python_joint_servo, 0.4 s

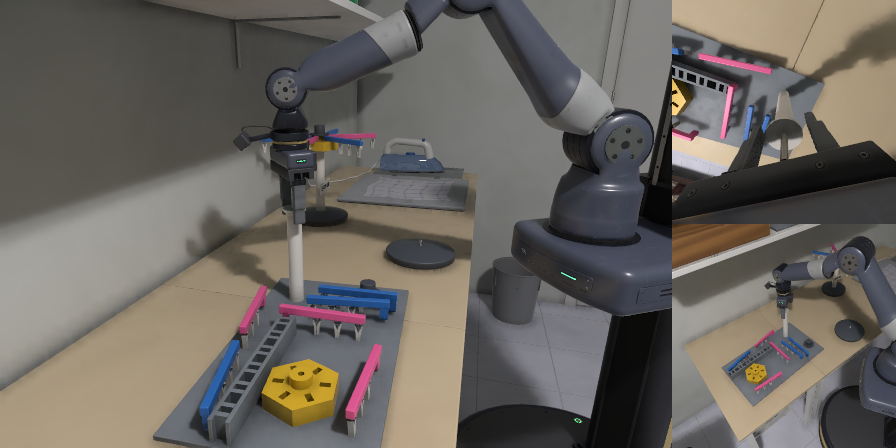R joints 16 51 62 0 67 -24, 599 -156 929, -1 0 -100, 14 -99 0, 58. Torso joints 508. Base. Camera 745 665 1178, -26 -91 -31, -96 27 0
arm.servo_j([0.281, 0.896, 1.084, -0.003, 1.169, -0.424])
arm.gripper.move(0.058)
torso.move(0.508)
base.move(0.000, 0.000, 0.000)

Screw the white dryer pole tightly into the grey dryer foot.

arm.servo_j([0.282, 0.895, 1.084, -0.004, 1.170, -0.425])
arm.gripper.move(0.020)
